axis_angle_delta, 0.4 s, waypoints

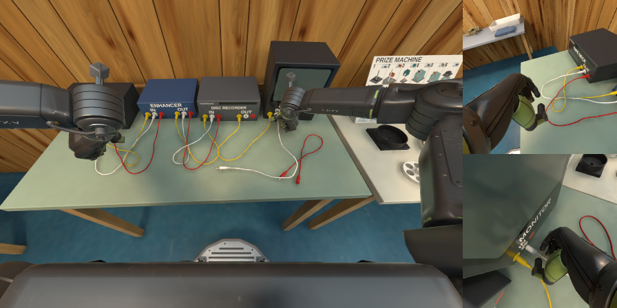R 622 -197 839, 41 43 -80, 17 -90 -39, 8, tips 18 30 106, 18 64 107, 7 43 74, -10 41 66, -22 39 59. L 385 339 980, 39 7 -92, 19 -98 0, 7, tips 17 -31 106, 18 -63 108, 6 -44 74, -10 -40 66, -22 -39 60. Base. Head 0 54. Camera 96 1 1327, 59 0 -81, 0 -100 0

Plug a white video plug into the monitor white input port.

right position: -0.4 2.9 -0.1; rotation: 0.83 0.35 0.44 0.1; gripper: 0.8; thumb: 0.0 0.0 0.0; index: 0.0 0.1 0.0; middle: 0.0 0.0 -0.1; ring: 0.0 0.0 0.0; little: 0.0 0.0 0.0
left position: 0.0 0.0 0.0; gripper: 0.7; thumb: 0.0 -0.1 0.0; index: 0.0 0.0 -0.1; middle: 0.0 0.0 0.0; ring: 0.0 0.0 0.0; little: 0.0 0.0 0.0
base: 0.4 -2.7 0.0
head: -0.1 0.0
